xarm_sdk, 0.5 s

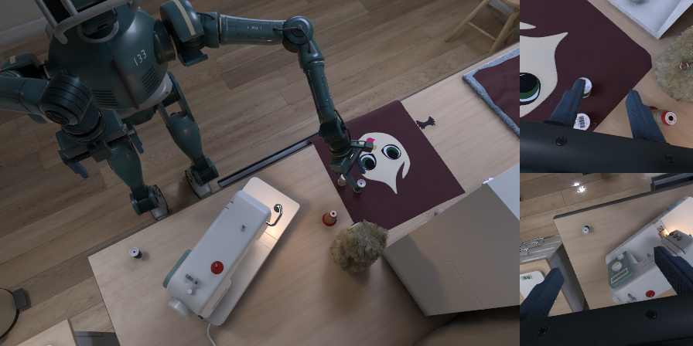R 405 -97 516, 0 0 -100, 0 100 0, 110. L 600 523 133, 58 28 -77, 45 -89 1, 50. Camera 841 -11 1208, -34 22 -91, 49 87 3
right.set_servo_cartesian([405.2, -96.8, 515.5, 179.9, 0.1, 179.8])
right.set_gripper_position(850)
left.set_servo_cartesian([600.2, 522.5, 133.1, 179.1, -40.0, 27.4])
left.set_gripper_position(387)

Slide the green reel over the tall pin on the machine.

right.set_servo_cartesian([405.2, -96.7, 515.6, 179.9, 0.0, 179.9])
left.set_servo_cartesian([600.6, 548.0, 79.1, 179.1, -40.0, 30.9])
